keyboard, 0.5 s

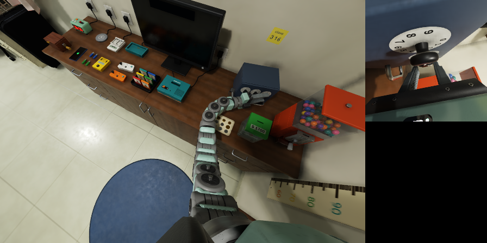R 485 627 397, 99 -7 15, -7 -100 2, 39. Base. Camera 742, 0 93 36, 100 0 0

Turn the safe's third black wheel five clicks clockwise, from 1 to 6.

> d7 w1 x22
